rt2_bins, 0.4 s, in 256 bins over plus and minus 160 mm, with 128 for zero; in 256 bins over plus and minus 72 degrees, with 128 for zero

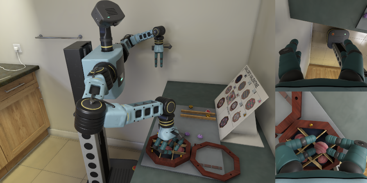R 378 -357 49, 13 -14 -98, -77 -63 -1, 18, tips 19 -18 107, 19 17 107, -19 20 109, -19 -21 109. L 322 359 221, 0 0 -100, 0 -100 0, 112, tips 19 66 131, 19 -66 131, -19 -66 131, -19 66 131. Base. Camera 330 -999 662, -11 89 -44, 99 11 -4

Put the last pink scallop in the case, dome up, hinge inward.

0 127 124 126 128 128 124 214 128 128 128 128 128 128 128 128 128 128 128 128 128 128 128 128 128 128 0 128 128 128 128 128 128 128 128 128 128 128 128 128 128 128
